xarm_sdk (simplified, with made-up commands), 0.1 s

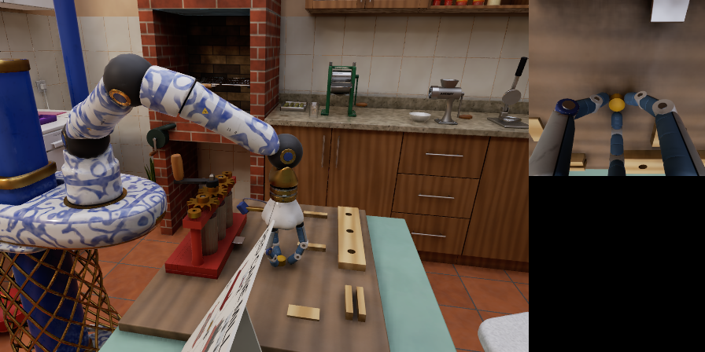R 592 -93 39, 0 0 -100, 49 87 0, 28, tips 0 -22 147, 18 11 147, -20 11 147. Base. Camera 688 -783 496, -18 92 -35, 98 20 1
arm.set_servo_cartesian([592.5, -92.8, 39.2, -179.9, 0.0, 150.8])
arm.set_gripper_position(165)
arm.move_thumb(0.0, -21.5, 146.9)
arm.move_index(18.3, 10.6, 146.9)
arm.move_middle(-19.6, 11.4, 147.1)
base.move(0.0, 0.0, 0.0)

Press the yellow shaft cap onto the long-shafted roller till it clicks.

arm.set_servo_cartesian([591.9, -93.4, 36.1, -179.9, 0.0, 150.8])
arm.set_gripper_position(42)
arm.move_thumb(0.0, -15.5, 146.9)
arm.move_index(13.3, 7.6, 146.9)
arm.move_middle(-14.6, 8.4, 147.1)
base.move(0.1, -0.2, 0.0)
